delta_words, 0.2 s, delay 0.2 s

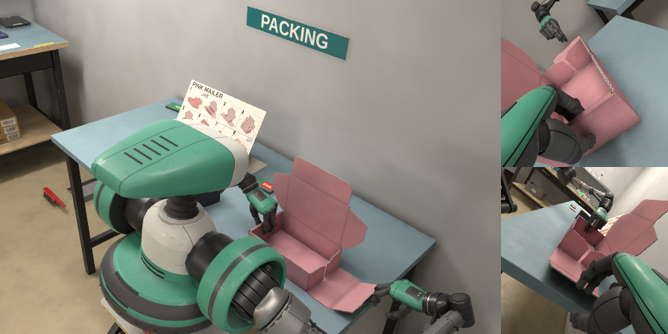R 425 998 877, -29 91 29, -65 -42 64, 30, tips 15 25 124, 24 69 125, 6 69 125, -10 41 66, -22 39 59. L 106 1013 1202, 17 98 -10, -69 19 70, 4, tips 16 -38 123, 22 -57 125, 4 -57 124, -10 -44 56, -22 -42 51. Base. Camera 1911, 3 54 84, 100 -6 0

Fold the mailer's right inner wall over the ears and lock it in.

R left 5 down 40 away 7 tipaway 0 open 1t500500500i500501501m500501500r500500500l501500499 L left 2 down 11 away 1 tipleft 1 close 4t503474488i499513495m501513493r500500500l501500500
